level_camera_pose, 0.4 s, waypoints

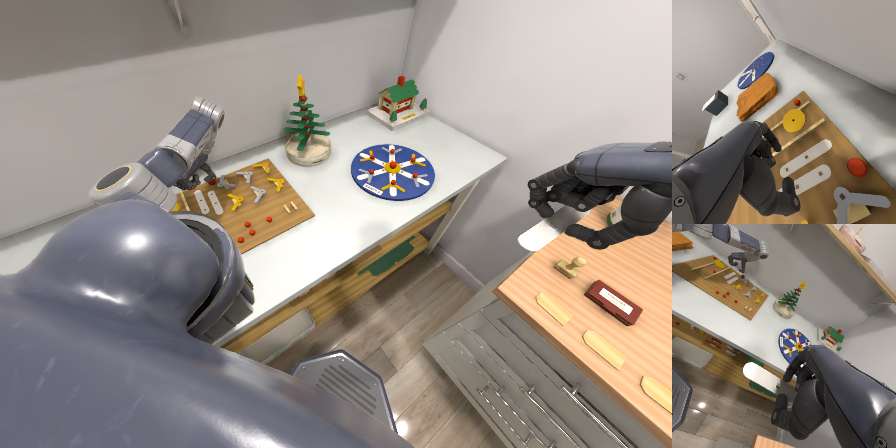R 281 233 172, -1 100 0, -47 0 88, 10, tips 17 29 107, 18 63 109, 6 45 64, -10 42 58, -22 42 53. L -442 506 532, 0 100 0, 82 0 57, 25, tips 16 -19 106, 16 -75 108, 6 -43 74, -10 -40 66, -21 -39 60. Base. Head 32 53. Camera 584, 0 80 60, 100 0 0
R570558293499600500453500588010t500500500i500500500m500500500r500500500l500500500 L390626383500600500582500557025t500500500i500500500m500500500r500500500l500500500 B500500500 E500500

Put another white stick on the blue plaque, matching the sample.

R569558293499600500453500588000t500503498i501495498 L389627383500600500582500557026m500500499l501500499 B506496488
